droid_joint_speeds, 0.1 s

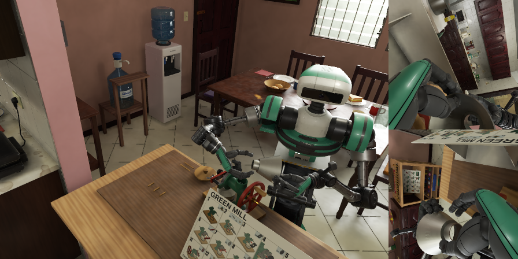R joints 73 57 -43 81 129 -89 70, 503 -196 355, -43 90 -4, 60 26 -75, 53, tips 15 13 124, 23 81 126, 6 81 125, -10 40 66, -21 39 60. L joints 33 18 -35 120 29 -37 117, 504 -85 326, 13 -97 22, -96 -7 26, 0, tips 13 -39 123, 23 -49 125, 6 -53 125, -10 -43 56, -22 -42 51. Torso joints 256. Base. Camera 1381 -63 1026, -78 -34 -52, -41 91 4

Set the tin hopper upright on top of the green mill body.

[0.12, -0.09, 0.01, -0.43, -0.05, -0.28, -0.19, 0.45, 0.000, 0.000, 0.000, 0.000, 0.000, 0.000, 0.000, 0.000, 0.000, 0.000, 0.000, 0.000, 0.000, 0.000, 0.000, 0.00, 0.00, 0.00, 0.01, 0.00, 0.00, 0.00, 1.00, 0.000, 0.000, 0.000, 0.000, 0.000, 0.000, 0.000, 0.000, 0.000, 0.000, 0.000, 0.000, 0.000, 0.000, 0.000, 0.000, 0.000, 0.000, 0.00]
